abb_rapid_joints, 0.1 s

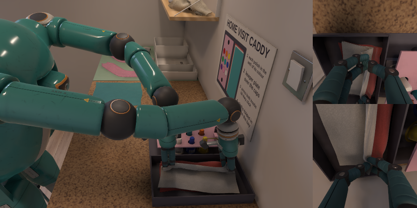R joints 92 28 -59 32 72 -73 -65, 711 -163 825, 21 5 -98, 4 100 6, 0, tips 0 4 141, 12 13 145, -12 16 144. L joints 107 8 -86 55 -90 74 157, 517 -143 832, 9 -5 -100, 5 100 -4, 0, tips 0 1 140, 12 2 141, -12 8 142. Torso joints 443. Base. Camera 430 -726 1411, 6 85 -52, 100 -5 3
T_ROB_R: MoveAbsJ [92.1,27.6,-59.5,32.4,72.0,-73.0,-64.6], vmax, fine, tool0;
T_ROB_R: g_MoveTo 0.0;
T_ROB_R: Set_thumb [0.0,4.1,140.9];
T_ROB_R: Set_index [11.5,12.8,145.1];
T_ROB_R: Set_middle [-11.5,16.3,144.5];
T_ROB_L: MoveAbsJ [107.0,7.8,-86.1,55.2,-90.1,73.6,157.4], vmax, fine, tool0;
T_ROB_L: g_MoveTo 0.0;
T_ROB_L: Set_thumb [0.0,1.4,139.9];
T_ROB_L: Set_index [11.5,1.5,141.4];
T_ROB_L: Set_middle [-11.5,8.0,142.4];
Set_torso [443.2];
Set_base [0.0,0.0,0.0];

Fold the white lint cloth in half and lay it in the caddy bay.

T_ROB_R: MoveAbsJ [92.2,26.7,-59.7,31.1,71.7,-72.8,-64.9], vmax, fine, tool0;
T_ROB_R: Set_thumb [0.0,23.8,126.7];
T_ROB_R: Set_index [11.5,-7.9,135.6];
T_ROB_R: Set_middle [-11.5,-0.6,138.2];
T_ROB_L: MoveAbsJ [106.5,8.2,-86.4,55.6,-90.3,73.3,157.4], vmax, fine, tool0;
T_ROB_L: Set_thumb [0.0,-13.4,130.2];
T_ROB_L: Set_index [11.5,12.1,135.3];
T_ROB_L: Set_middle [-11.5,22.5,133.0];
